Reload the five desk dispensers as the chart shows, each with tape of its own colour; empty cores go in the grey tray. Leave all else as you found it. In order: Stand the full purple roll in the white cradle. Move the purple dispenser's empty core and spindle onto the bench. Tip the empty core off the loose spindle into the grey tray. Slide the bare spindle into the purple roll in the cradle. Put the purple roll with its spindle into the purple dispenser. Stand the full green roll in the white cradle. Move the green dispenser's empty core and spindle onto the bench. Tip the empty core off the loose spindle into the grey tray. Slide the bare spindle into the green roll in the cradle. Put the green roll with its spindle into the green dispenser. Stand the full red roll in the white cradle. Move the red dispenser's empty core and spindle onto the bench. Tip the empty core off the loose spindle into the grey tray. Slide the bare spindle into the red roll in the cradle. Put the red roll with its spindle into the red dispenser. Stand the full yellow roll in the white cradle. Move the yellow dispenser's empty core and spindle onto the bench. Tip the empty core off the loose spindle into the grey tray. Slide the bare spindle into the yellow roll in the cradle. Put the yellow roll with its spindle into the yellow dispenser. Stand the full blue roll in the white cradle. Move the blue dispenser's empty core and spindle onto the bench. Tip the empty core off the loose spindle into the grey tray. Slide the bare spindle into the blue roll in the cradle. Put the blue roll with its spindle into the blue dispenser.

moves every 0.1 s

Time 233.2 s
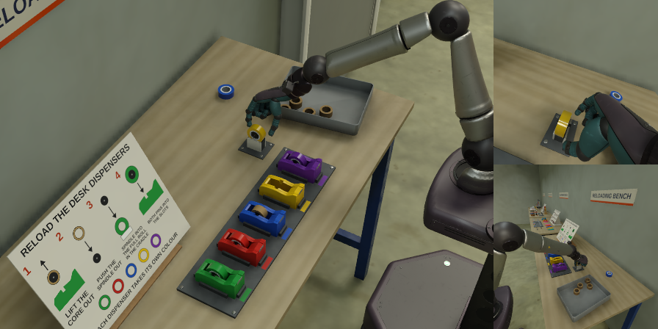C546 R507845622480593469415500552036t515512624i514582625m506543574r490540566l478539560e620756621

R500496498512499492500
R499495498512499493500
R500496498513499493500
R499496498513499493500
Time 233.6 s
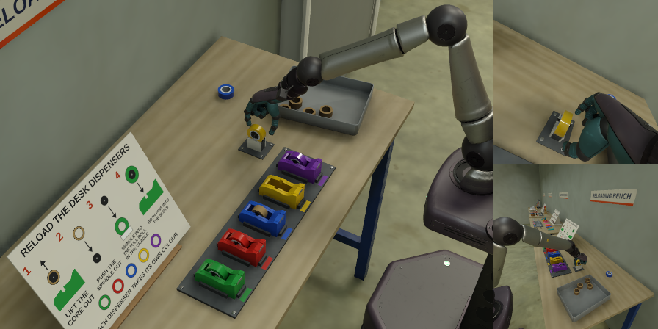C546 R506844622489598483414500551037t515511624i514583625m506543574r490540566l478539560e616755613

R500496498513499493500
R500497499512499493500
R500497499510499495500
R500498498507500496500
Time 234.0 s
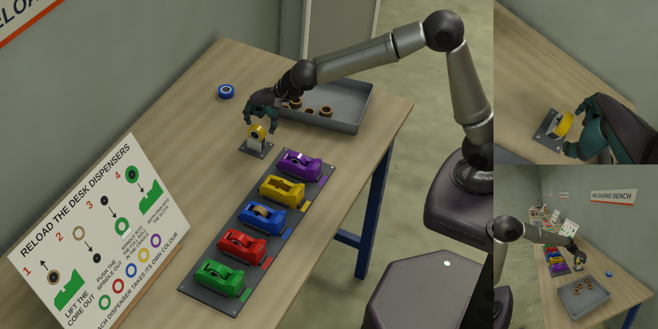C546 R506843622498600497413500550037t515511624i514583625m506543574r490540566l478539560e613754607

R498498494
R495499490
R494499488
R495500489
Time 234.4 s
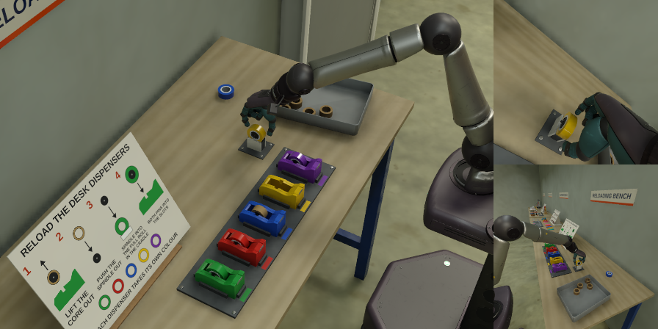C546 R505843619500600500414500550037t515511624i514583625m506543574r490540566l478539560e611755605

R497499492
hold
hold
Rt500506500i500495500
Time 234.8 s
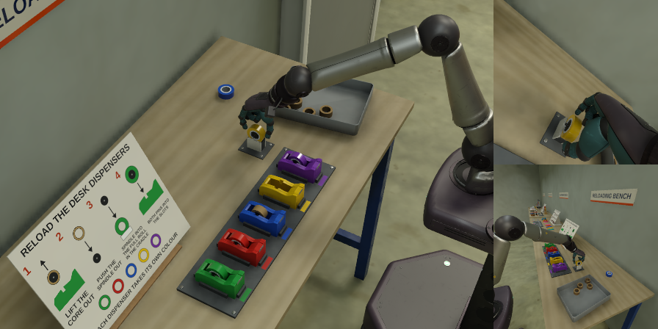C546 R503843617500600500414500550037t515511624i514583625m506543574r490540566l478539560e610755604

hold
Ri500495500
Rt500504500i500495500
Ri500495500
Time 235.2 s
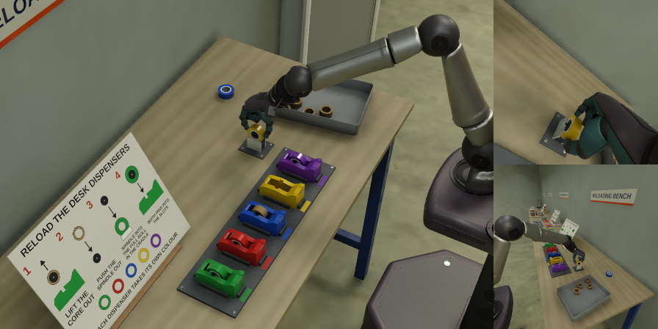C546 R503843617500600500414500550029t515516624i514577625m506543574r490540566l478539560e610755604

Rt500499500i500498500
Rt501503500i501496500
Rt501508499i501492499m500500497r500500497l501500498
Rt501512498i501489498
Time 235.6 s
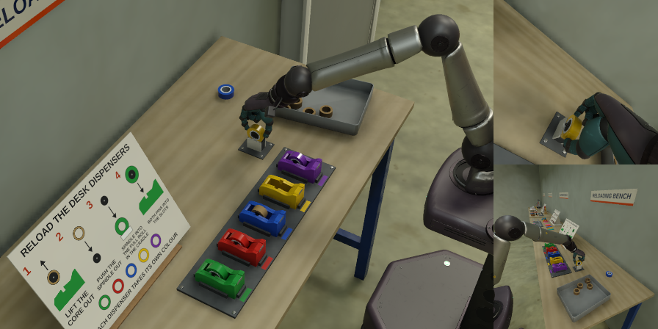C546 R503843617500600500414500550027t515517624i515575626m506543573r490540565l479539559e610755604

Ri501489498m500500497r500500497l501500497
Rt500513498i501488498m500500497r500500497l501500497
Rt501512498m500500497r500500497
Rm500500497r500500497l500500498
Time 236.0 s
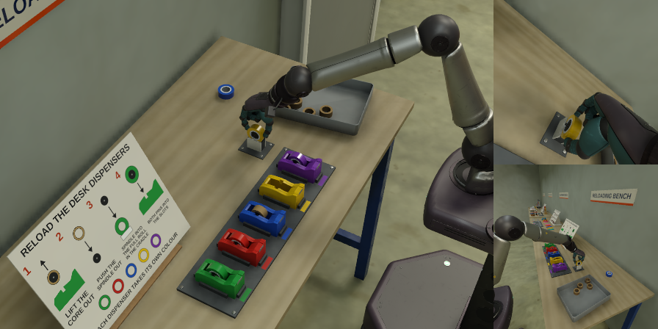C546 R503843617500600500414500550027t515518624i515575625m506543568r490540561l479539555e610755604

Rm500500497r500500497l500500498
R501498501
R501492501m500500497r500501497l500501498
R502484500
R503472495e510496501
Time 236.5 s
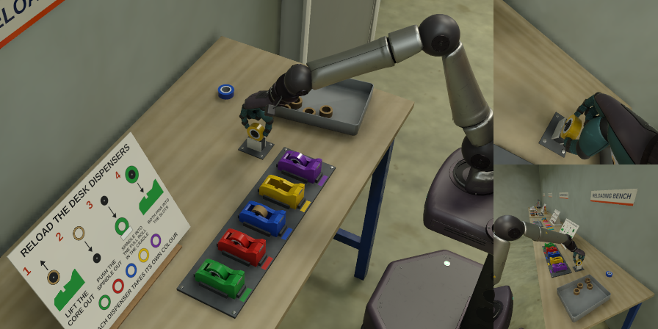C546 R503842617500600500414500550027t515518624i515575625m506543565r490540558l479540553e611755604

R505463487m500501498r500501499l500501499
R510461472500499500500
R515464456
R519474443t500512498m500501499r499501499l500501499
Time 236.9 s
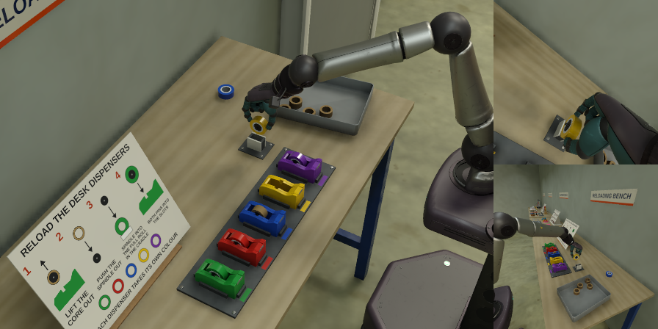C546 R506829609500600500413500550027t515518624i515575625m506544563r490541557l478541552e617751601

R520483439
R521494437499500500500
R520502437
R519510441499499500500
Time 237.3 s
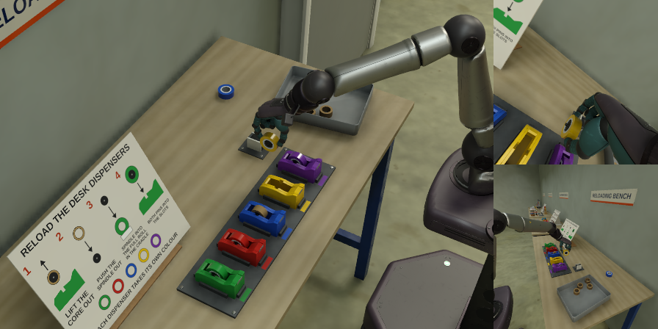C546 R512825587499600499413500550027t515518624i515575625m506545563r490542556l478542551e622748594

R517516448
R513519463
R509521476
R505520489
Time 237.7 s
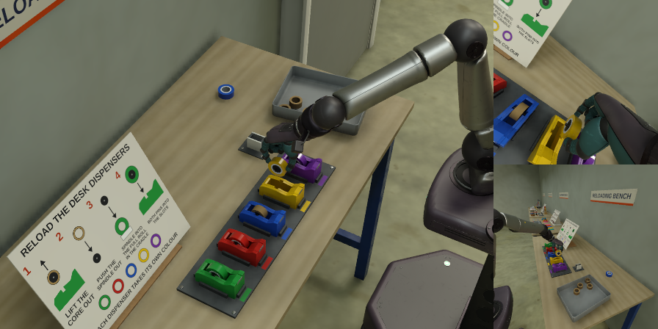C546 R517832572499600499413500549027t515518624i515575625m506545563r490542556l478542551e621748590

R503518495
R502511499
R502505500
hold
